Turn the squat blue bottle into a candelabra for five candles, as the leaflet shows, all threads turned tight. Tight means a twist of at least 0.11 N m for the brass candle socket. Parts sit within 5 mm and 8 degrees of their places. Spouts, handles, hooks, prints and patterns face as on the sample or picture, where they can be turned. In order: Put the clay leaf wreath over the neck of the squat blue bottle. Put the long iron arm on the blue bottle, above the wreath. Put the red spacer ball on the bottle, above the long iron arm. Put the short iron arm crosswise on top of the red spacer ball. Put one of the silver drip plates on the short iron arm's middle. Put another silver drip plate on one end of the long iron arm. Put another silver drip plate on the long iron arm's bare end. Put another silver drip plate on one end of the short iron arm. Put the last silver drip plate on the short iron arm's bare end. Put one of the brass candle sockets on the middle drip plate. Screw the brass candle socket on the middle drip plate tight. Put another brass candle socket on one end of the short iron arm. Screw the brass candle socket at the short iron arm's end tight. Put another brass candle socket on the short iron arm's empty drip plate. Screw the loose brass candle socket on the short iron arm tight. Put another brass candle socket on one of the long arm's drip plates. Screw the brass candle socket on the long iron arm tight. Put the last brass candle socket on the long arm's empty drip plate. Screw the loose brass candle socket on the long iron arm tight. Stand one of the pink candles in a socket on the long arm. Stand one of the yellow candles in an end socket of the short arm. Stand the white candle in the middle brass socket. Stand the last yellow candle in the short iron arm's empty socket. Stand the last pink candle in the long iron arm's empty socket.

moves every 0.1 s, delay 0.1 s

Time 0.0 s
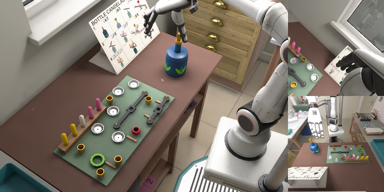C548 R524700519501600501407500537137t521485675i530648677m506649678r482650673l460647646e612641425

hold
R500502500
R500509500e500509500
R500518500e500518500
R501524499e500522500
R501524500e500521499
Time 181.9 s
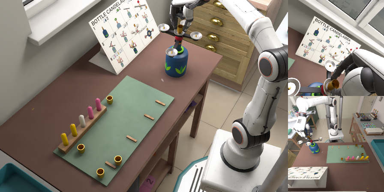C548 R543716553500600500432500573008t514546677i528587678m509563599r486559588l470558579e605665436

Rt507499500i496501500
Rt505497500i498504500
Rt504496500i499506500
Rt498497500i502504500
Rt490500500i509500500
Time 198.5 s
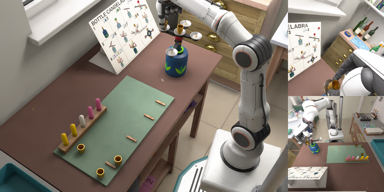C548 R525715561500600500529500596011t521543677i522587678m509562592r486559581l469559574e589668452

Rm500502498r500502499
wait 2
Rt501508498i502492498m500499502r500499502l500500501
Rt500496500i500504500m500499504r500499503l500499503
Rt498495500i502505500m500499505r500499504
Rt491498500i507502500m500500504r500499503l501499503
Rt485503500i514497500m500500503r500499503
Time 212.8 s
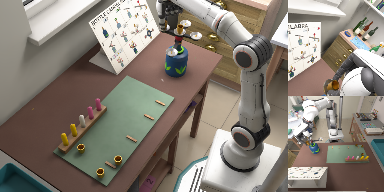C548 R525715561500600500529500596015t521540677i522589678m509563600r486559589l469558580e589668452

Rt484505500i515496500
Rt483509500i515492500
Rt490510500i509491499
Rt501512499i500489498
Rt510514499i494486497
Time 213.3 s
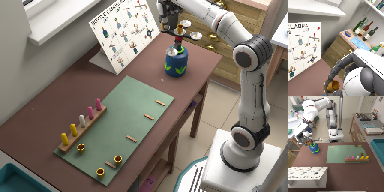C548 R525715561500600500529500596006t502546677i541583678m509563600r486559589l469558580e589668452

Rt513515498i493485496
Rt514509500i494490497
Rt514509499i494491496
Rt515510498i494491495
Rt514511497i493490495
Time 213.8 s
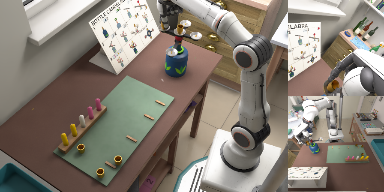C548 R525715561500600500529500596002t506548678i537579679m509563600r486559589l469558580e589668452

Rt515512496i493489495
Rt515513496i493488495
Rt514515495i494487495
Rt513517495i495486495
hold
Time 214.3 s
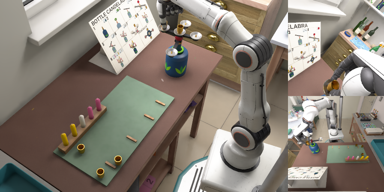C548 R525715561500600500529500596010t516543677i527585679m509563600r486559589l469558580e589668452

Rt503499500i497503500
Rt501497499i499506500
Rt500497499i501505500
Rt494499500i507502500
Rt486503500i513497500
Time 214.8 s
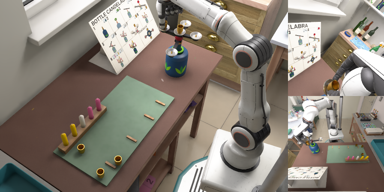C548 R525715561500600500529500596016t521539677i522590678m509563600r486559589l469558580e589668452

Rt483508500i516493500
Rt487509500i512491500
Rt497510500i504491499
Rt507513499i496487497
Rt512515498i492485495
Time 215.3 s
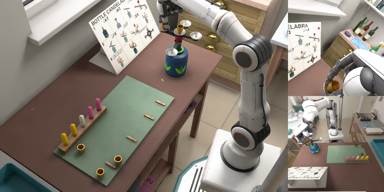C548 R525715561500600500529500596003t502548677i541581679m509563600r486559589l469558580e589668452

Rt514510499i494490497
Ri494491496
Rt514510498i494491496
R500500500t514511497i493490495
Rt515512496i493490495
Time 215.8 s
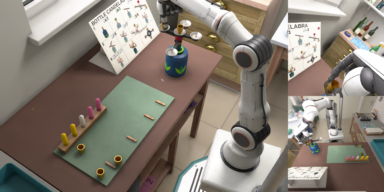C548 R525715561500600500529500596003t507547678i536580678m509563600r486559589l469558580e589668452

Rt515513496i493489495
Rt515515495i494488495
Ri495487495
Rt512518495i497486495
Rt504500500i497502500
